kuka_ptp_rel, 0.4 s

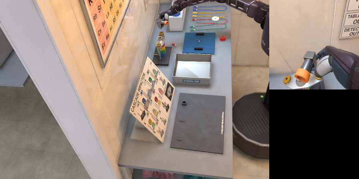R joints 101 69 -101 70 88 -34 67, 631 -449 987, 52 49 -70, 68 -73 0, 10, tips 12 24 104, 13 55 105, 6 38 52, -9 36 47, -18 35 43. Torso joints 572. Base. Camera 975 1149 2142, -3 -68 -73, -97 21 -15

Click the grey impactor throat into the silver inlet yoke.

PTP_REL {A1 -6.83, A2 -5.08, A3 8.06, A4 -7.74, A5 20.27, A6 -3.27, A7 -27.92}
GRIP(0.0)
